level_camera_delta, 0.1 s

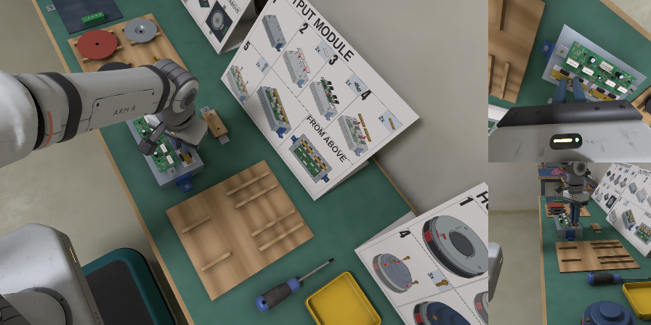R -69 664 328, 1 100 1, -90 0 43, 13. Camera 1581, 10 91 40, 99 -11 0

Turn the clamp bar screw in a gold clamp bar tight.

R500500500499441500500
